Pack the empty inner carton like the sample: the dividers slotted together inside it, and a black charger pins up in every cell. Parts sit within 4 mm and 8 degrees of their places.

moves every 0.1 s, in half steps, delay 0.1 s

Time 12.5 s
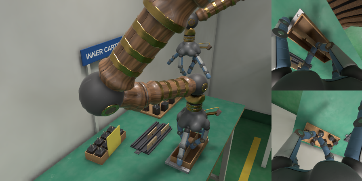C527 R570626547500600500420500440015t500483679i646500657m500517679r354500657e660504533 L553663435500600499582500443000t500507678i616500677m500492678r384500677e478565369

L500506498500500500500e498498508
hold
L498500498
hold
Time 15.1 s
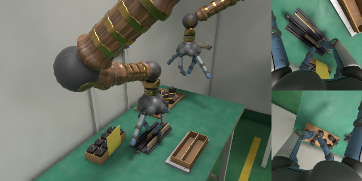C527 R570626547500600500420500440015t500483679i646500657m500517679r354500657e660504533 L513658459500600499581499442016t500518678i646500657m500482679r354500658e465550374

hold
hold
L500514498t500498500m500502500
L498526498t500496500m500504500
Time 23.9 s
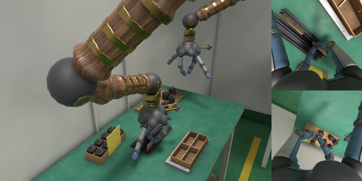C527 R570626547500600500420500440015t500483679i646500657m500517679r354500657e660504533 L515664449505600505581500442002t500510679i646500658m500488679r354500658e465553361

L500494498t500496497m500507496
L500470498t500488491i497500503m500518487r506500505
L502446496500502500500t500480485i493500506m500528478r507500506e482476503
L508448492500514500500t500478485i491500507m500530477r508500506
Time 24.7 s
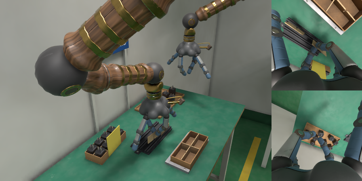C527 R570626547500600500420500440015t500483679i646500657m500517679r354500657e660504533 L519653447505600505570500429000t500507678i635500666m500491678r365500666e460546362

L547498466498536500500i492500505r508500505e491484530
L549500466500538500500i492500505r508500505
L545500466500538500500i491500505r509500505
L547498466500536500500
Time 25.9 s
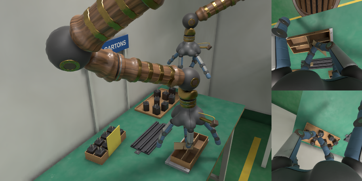C527 R570626547500600500420500440015t500483679i646500657m500517679r354500657e660504533 L549654426506600499491500400000t500507678i616500677m500491678r384500677e460540383

hold
L500500498500500500500
hold
L500498498
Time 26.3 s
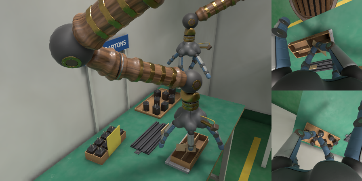C527 R570626547500600500420500440015t500483679i646500657m500517679r354500657e660504533 L550655425507600499482500402000t500507678i616500677m500491678r384500677e461539386

hold
hold
L500510496
L498518496500502500500
L498514496500506500500
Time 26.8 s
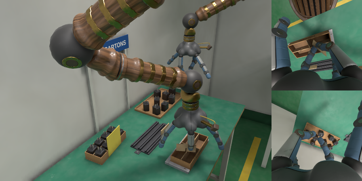C527 R570626547500600500420500440015t500483679i646500657m500517679r354500657e660504533 L550656425507600498482500402000t500507678i616500677m500491678r384500677e461540386

L500506496500510500500
L500506496500520500500
L498508494500530500500
L498510494500536500500e502474544
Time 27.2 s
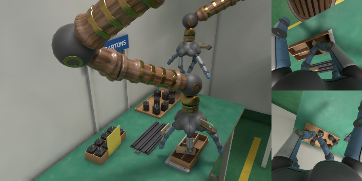C527 R570626547500600500420500440015t500483678i646500657m500517679r354500657e660504533 L550658424507600498473500404000t500507678i616500677m500491678r384500677e462539389

L498512494500536500500e504474546
L498516494500534498500e508480542
L496518494500530500500e509484534
L498516496500518500500e509496520
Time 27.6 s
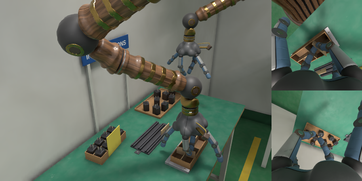C527 R570626547500600500420500440015t500483679i646500657m500517679r354500657e660504533 L549661423506600496448500414000t500507678i616500677m500491678r384500677e463535398

L500514496e506502508
hold
hold
hold
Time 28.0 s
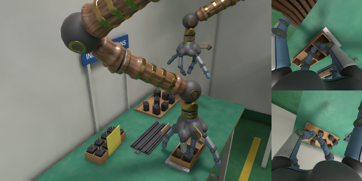C527 R570626547500600500420500440015t500483679i646500657m500517679r354500657e660504533 L549664423506600495441500419000t500507678i616500677m500491678r384500677e464534400

L500504498t500490494m500516490
L500506498t500499500m500501500
L500504496t500501500m500499500
Lt500501500m500498500
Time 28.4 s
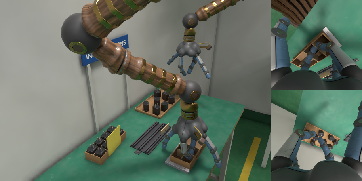C527 R570626547500600500420500440015t500483679i646500657m500517679r354500657e660504533 L549665423506600495442500419000t500509679i616500677m500490679r384500677e464535400

Lt500502499m500498499
L500494498t500503499m500498499
L500468498t500508500i512500494m500493500r488500493
L498446500500496500500i517500491m500494501r483500490
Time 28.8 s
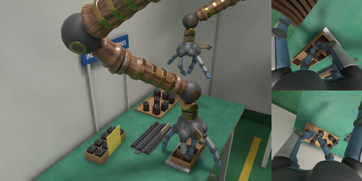C527 R570626547500600500420500440015t500483679i646500657m500517679r354500657e660504533 L549664423506600495442500419004t500511678i616500677m500488678r383500677e464535400

L496452506500482500500i517500490r480500488
L491470514500468502500i516500489r482500488
L487484524500464502500t500500501i514500490r488500491
L483490533500464500500i510500492r492500494e493504482
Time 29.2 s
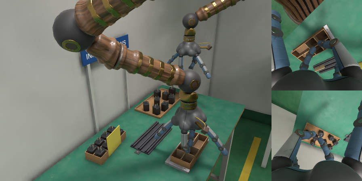C527 R570626547500600500420500440015t500483679i646500657m500517679r354500657e660504533 L548655426506600496456499410015t500518678i637500664m500483679r360500663e461532396

L481496537498464500500i506500495r496500496
L479498539500462502500
L481500537500462502500
L481500537500464502500r499500499
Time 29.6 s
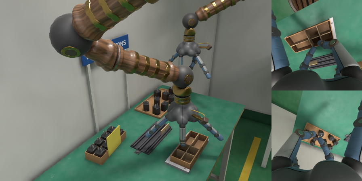C527 R570626547500600500420500440015t500483679i646500657m500517679r354500657e660504533 L544654434506600497483498401015t500517679i646500658m500483679r355500658e460534392

L479500537500464502500
L481498537500464502500
L481498539500464502500e508514494
L481500539502464502500e508514496
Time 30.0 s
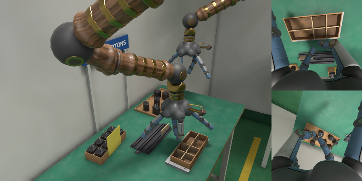C527 R570626547500600500420500440015t500483679i646500657m500517679r354500657e661504533 L539654443505600497511497401015t500517679i646500658m500483679r355500658e461539388

L481500537502464502500
L481500537500464504500
L481498537500464504500
L481498539502464502500
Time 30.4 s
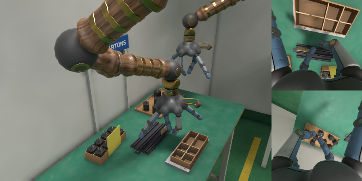C527 R570626547500600500420500440015t500483679i646500657m500517679r354500657e661504533 L535654452504600498538497408015t500517679i646500658m500483679r355500658e463542387

L479500539502464502500
L481502537500464504500e518516509
L481506535500464504500e520516511
L485510533502464504500e520520507
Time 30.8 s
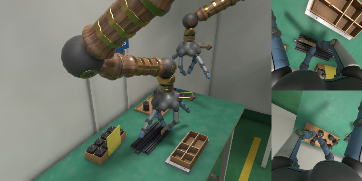C527 R570625547500600500420500440015t500483678i646500657m500517679r354500657e661504533 L530655461502600499563497422015t500517679i646500658m500483679r355500658e466547387

L489516524502464504500e522526501
L494518512502466504500e522526497
L496510504502480502500
hold
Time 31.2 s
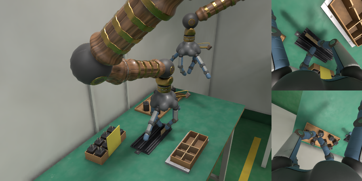C527 R570626547500600500420500440015t500483679i646500657m500517679r354500657e660504533 L528658466500600499581499441015t500517679i646500658m500483679r355500658e471552387

hold
hold
L500514498t500497500m500502500
L500528500t500494500m500505500
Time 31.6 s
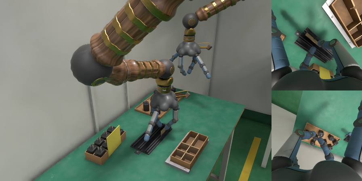C527 R570626547500600500420500440015t500483679i646500657m500517679r354500657e660504533 L528659467500600500581500441015t500517679i646500658m500483679r355500658e471552386

L500526498
L500516498t500494500m500505500
Lt500494500m500505500
L500500496t500495500m500505500
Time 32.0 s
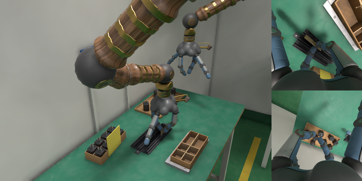C527 R570626547500600500420500440015t500483679i646500657m500517679r354500657e660504533 L528664467500600499581500441003t500510679i646500658m500488679r355500658e473554387

Lt500499499
L498494498t500491494i498500502m500513492r502500502
L500470498t500483488i494500505m500524483r505500505
L500444496t500477484i492500506m500531476r508500506e480478503
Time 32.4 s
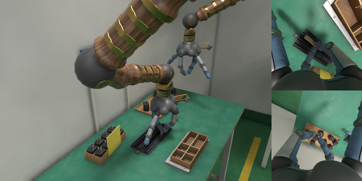C527 R570626547500600500420500440015t500483679i646500657m500517679r354500657e660504533 L528663467500600500581500441000t500508679i645500658m500491679r355500658e473554386

L504448492500514500500i492500506m500530477r508500506e478472511
L512466488500528500500i492500506r508500506e483472517
L525480481500534500500i492500506r508500505
L531488475500536500500i492500505r508500505
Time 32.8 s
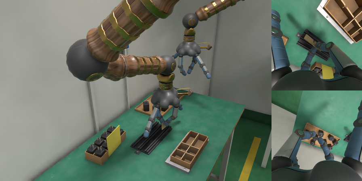C527 R570626547500600500420500440015t500483679i646500657m500517679r354500657e660504533 L530653465500600500572500431000t500507678i635500666m500491678r365500666e469549387

L535494471500538500500i492500505r508500505
L537496471500538500500i492500505r508500505
L539496471500538500500i492500505r508500505e499484528
L539498469498538500500i492500504r509500504e501484530
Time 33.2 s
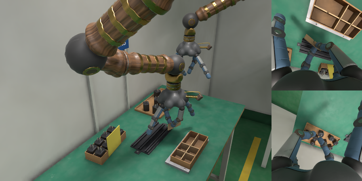C527 R570626547500600500420500440015t500483679i646500657m500517679r354500657e660504533 L538652460500600501549501413000t500507678i625500673m500491678r375500672e468546390

L537500469498536500500t500479486i495500502r508500504e503486526
L537500469500536500500e505488526
L539500469500538498500i496500501e505488526
L537500469498538498500e507488528
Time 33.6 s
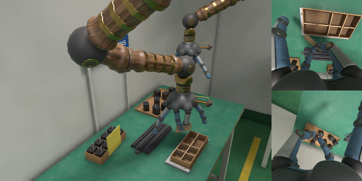C527 R570626547500600500420500440015t500483678i646500657m500517679r354500657e660504533 L546652453500600500522500403000t500507678i619500676m500491678r383500677e468543396

L537500471500538500500e509488530
L535504473500536500500e511490530
L527510477500536500500
L517514483500534500500
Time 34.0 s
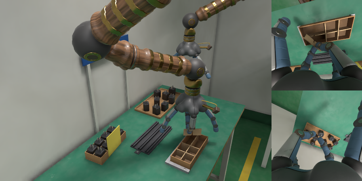C527 R570626547500600500420500440015t500483679i646500657m500517679r354500657e660504533 L554653448500600500494500400000t500507678i615500677m500491678r384500677e470541403

L508510490500520500500
hold
hold
hold
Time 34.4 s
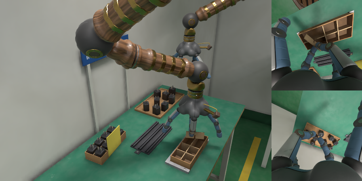C527 R570626547500600500420500440015t500483679i646500657m500517679r354500657e660504533 L556655446499600500481500402000t500507678i615500677m500491678r384500677e471540406

L502508496502500498500
L502516496502502498500
L500514496502504498500
L500508498502510500500
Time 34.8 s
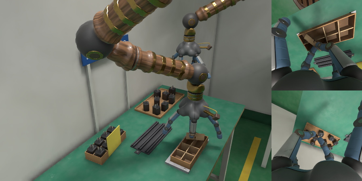C527 R570626547500600500420500440015t500483678i646500657m500517679r354500657e660504533 L556657446501600501480501402000t500507678i615500677m500491678r384500677e472541405

L500506500500520500500
L500506502500530500500e505476532
L500510504500536500500
L502514502500536500500
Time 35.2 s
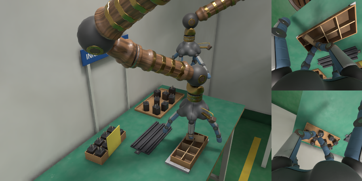C527 R570626547500600500420500440015t500483679i646500657m500517679r354500657e660504533 L556659447501600501463501407000t500507678i615500677m500491678r384500677e472538409

L502516502500534500500
L502516500500530500500
L502516498500518500500
L500514498
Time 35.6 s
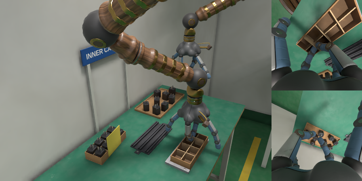C527 R570626547500600500420500440015t500483679i646500657m500517679r354500657e660504533 L557663448501600501442501419000t500507678i615500677m500491678r384500677e475535415

hold
hold
hold
R484498503500516500500t500496500m500504500 L500504498t500489494m500516490
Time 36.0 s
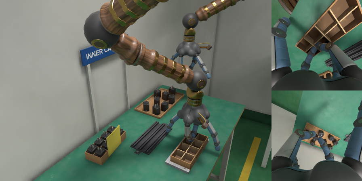C527 R570626547500600500420500440015t500483679i646500657m500517679r354500657e660504533 L557664448501600501441501419000t500507678i615500677m500491678r384500677e476536415

R470498509500532500500 L500506498t500499500m500501500
R460498510500536500500 Lt500501500m500499500
R458498512502536500500 Lt500501499m500499499
R458500512502536500500m500501500e454514500 Lt500502499m500498499
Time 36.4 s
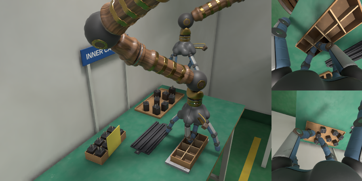C527 R563626550500600499408500460023t500479678i646500657m500521679r354500657e656507532 L557665448501600501441501419000t500509679i615500677m500489679r384500677e476536415

R458500512500536500500e452512498 L498494496t500503500i502500499m500498500r498500499e498492506
R458500510500536500500 L500462496t500509500i514500493m500492500r485500492e488474508
R458502510502536500500 L500430498i517500491m500494500r480500489e476458507
R458504512502536500500 L498408498t500505500i521500488r481500488e470448507
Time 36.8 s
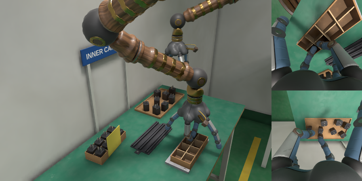C527 R554626553500600499401500487023t500479678i646500657m500522679r354500657e647510532 L557660448501600501441501419010t500515678i623500673m500485678r376500673e475534416

R458506510502536500500 L496398496i514500491r485500489e468440507
R458508510502536500500 L486398487i512500491m500500501r489500491e462434499
R460512510502536500500 L475402477i508500493e454432486
R462514511502536502500 L455416462i506500495e445432468
